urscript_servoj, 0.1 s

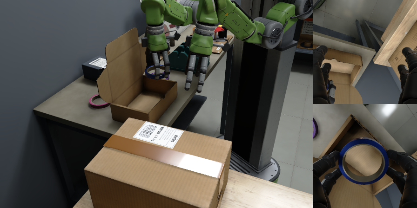R joints -25 -3 68 53 105 165 57, 484 -10 160, 0 0 -100, 29 96 0, 80, tips 18 -50 147, 18 45 147, -18 47 146, -18 -51 147. L joints -2 -29 80 78 117 151 -11, 479 188 202, 26 0 -97, 62 77 17, 126, tips 18 74 147, 18 -74 147, -18 -74 147, -18 74 147. Torso joints 781. Base. Camera 1034 827 665, -45 -70 -55, -82 56 -5
servoj([-0.4347, -0.0555, 1.1873, 0.9300, 1.8324, 2.8747, 0.9951]) # right
rq_move(94) # right
set_thumb([0.018, -0.050, 0.147]) # right
set_index([0.018, 0.045, 0.147]) # right
set_middle([-0.018, 0.047, 0.146]) # right
set_ring([-0.018, -0.051, 0.147]) # right
servoj([-0.0325, -0.4979, 1.3902, 1.3594, 2.0366, 2.6382, -0.1954]) # left
rq_move(0) # left
set_thumb([0.018, 0.074, 0.147]) # left
set_index([0.018, -0.074, 0.147]) # left
set_middle([-0.018, -0.074, 0.147]) # left
set_ring([-0.018, 0.074, 0.147]) # left
set_torso([0.781])
set_base([0.000, 0.000, 0.0000])

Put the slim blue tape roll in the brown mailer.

servoj([-0.4025, 0.0191, 1.0946, 0.9018, 1.9792, 2.7141, 1.1102]) # right
rq_move(124) # right
set_thumb([0.018, -0.045, 0.147]) # right
set_index([0.019, 0.035, 0.146]) # right
set_middle([-0.017, 0.038, 0.146]) # right
set_ring([-0.017, -0.042, 0.147]) # right
servoj([-0.0322, -0.5071, 1.4253, 1.3334, 2.0359, 2.6393, -0.1964]) # left
set_torso([0.776])
set_base([0.000, 0.000, 0.0001])
